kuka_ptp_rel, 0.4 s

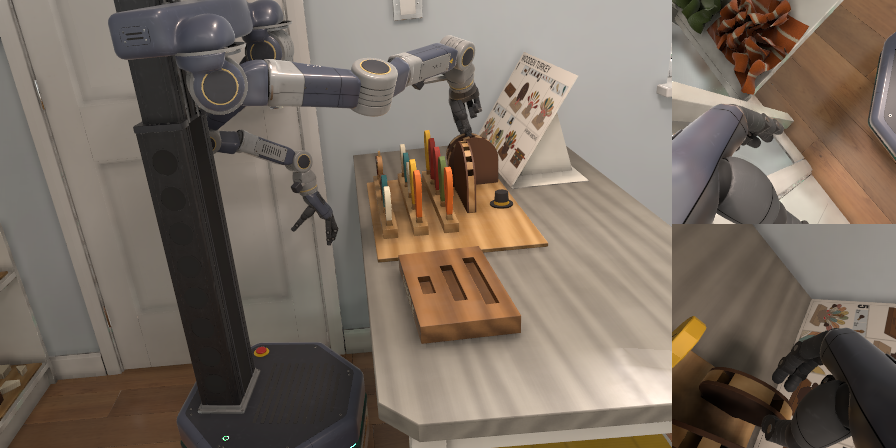R joints -25 82 -69 27 83 -61 -53, 560 239 890, 25 -7 -97, -9 99 -10, 31, tips 15 24 125, 23 70 125, 6 70 125, -10 40 66, -21 39 60. L joints -5 -44 36 94 38 -50 -44, 92 360 562, -42 0 -91, -91 0 42, 96, tips 15 12 123, 21 -106 124, 4 -106 125, -13 -107 122, -28 -104 102. Torso joints 519. Base. Camera 469 -1275 1310, -17 90 -40, 99 13 -11

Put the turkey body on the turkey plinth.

R: PTP_REL {A1 -0.34, A2 -1.87, A3 0.27, A4 -0.74, A5 -0.52, A6 1.70, A7 -1.02}
R: GRIP(16.2)
R: SET_thumb({thumb_x 0.2, thumb_y 6.8, thumb_z 0.0})
R: SET_index({index_x 0.0, index_y -7.2, index_z 0.1})
R: SET_middle({middle_x 0.0, middle_y -7.3, middle_z 0.1})
